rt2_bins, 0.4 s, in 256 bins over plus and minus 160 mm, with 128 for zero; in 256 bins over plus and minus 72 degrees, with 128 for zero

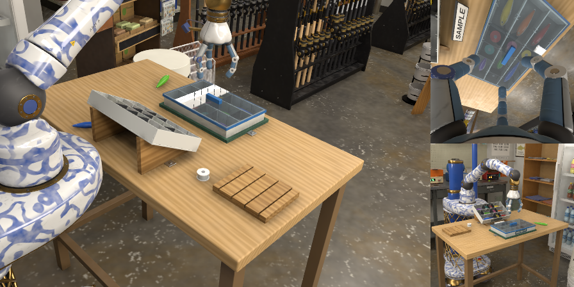R 654 39 154, -2 -1 -100, 100 -2 -2, 80, tips 0 -52 147, 39 23 147, -40 24 147. Base. Camera -218 -768 647, 63 56 -53, 69 -72 6

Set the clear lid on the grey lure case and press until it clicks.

0 87 125 150 128 128 128 93 128 131 128 128 128 128 128 128 128 128 128 128
